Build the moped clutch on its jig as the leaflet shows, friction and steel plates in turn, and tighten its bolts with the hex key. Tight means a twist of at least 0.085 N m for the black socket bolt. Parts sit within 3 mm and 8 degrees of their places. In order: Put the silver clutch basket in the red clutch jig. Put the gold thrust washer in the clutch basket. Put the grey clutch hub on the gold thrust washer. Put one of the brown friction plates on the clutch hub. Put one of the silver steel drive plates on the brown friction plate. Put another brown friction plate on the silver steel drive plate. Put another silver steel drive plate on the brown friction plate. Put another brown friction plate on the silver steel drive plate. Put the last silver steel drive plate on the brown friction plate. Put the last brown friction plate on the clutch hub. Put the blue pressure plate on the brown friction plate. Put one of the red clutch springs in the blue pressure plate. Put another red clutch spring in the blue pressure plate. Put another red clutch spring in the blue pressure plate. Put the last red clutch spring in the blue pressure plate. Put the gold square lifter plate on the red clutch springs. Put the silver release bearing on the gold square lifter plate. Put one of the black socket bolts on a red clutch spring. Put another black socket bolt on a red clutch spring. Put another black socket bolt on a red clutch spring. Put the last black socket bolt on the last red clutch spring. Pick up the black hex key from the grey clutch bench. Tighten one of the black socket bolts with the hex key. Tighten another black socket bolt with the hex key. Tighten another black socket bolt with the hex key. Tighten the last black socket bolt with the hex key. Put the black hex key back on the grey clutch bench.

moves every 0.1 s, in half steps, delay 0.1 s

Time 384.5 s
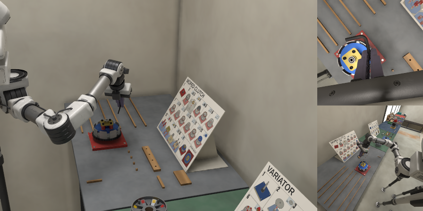C524 R466683658508590542598500482005e420662559

R576504392475526506500
R576504392474526508500
R576504392475526510500
R576506392475528510500
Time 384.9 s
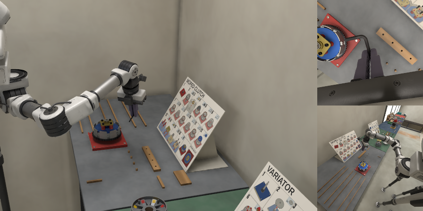C524 R483684635509597524593501463005e418654558

R575510394478528509500
R573518397480532510500
R571532401484536510500
R569548406489542508500
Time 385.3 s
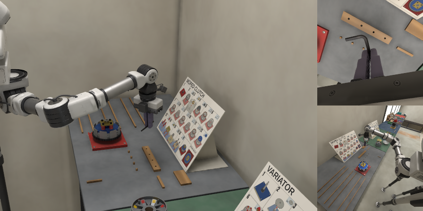C524 R499686613504600507583501444005e421648562

R564564413493548506500
R560578420495550502500
R557586427497552501500
R552590436500550500500
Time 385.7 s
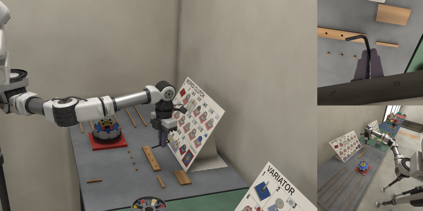C524 R513699594499600501559501419005e427652567

R543586447499542497500
R530578465499528497500
R518570482498516499500
R508560497
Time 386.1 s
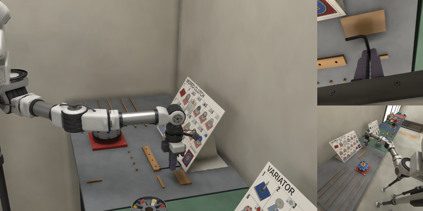C524 R522716582500600501532501405005e432661573

R502548501
R500530500501500498500
R500514500
hold
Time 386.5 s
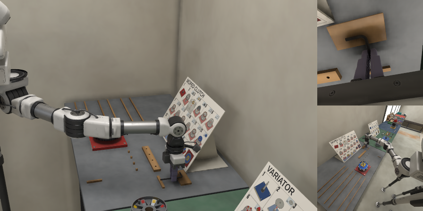C524 R523727581500600501529501404005e433666574

R499502502
hold
hold
R500500500500500500515
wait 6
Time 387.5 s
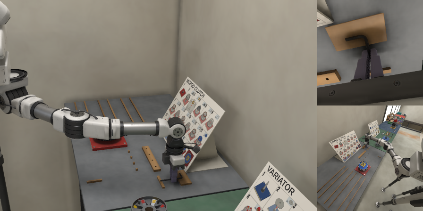C524 R523727581500600501529501404005e433666574

hold
hold
hold
R500492500500500500520
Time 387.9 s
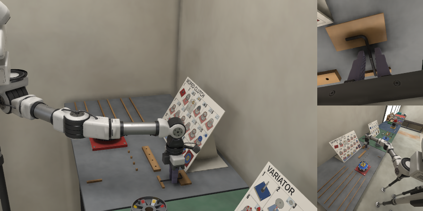C524 R523727581500600501529501404020e433666574

R500470500
R498442504
R489414515
R477398529e486456482
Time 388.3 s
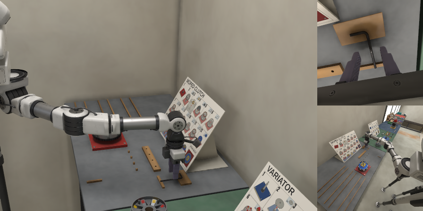C524 R523719582500600501529501404040e432663573

R468396544
R463412549
R470436539
R482460525
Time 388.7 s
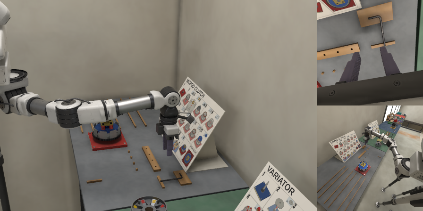C524 R516698591501600501530501404040e428653569

R492482512
hold
hold
hold
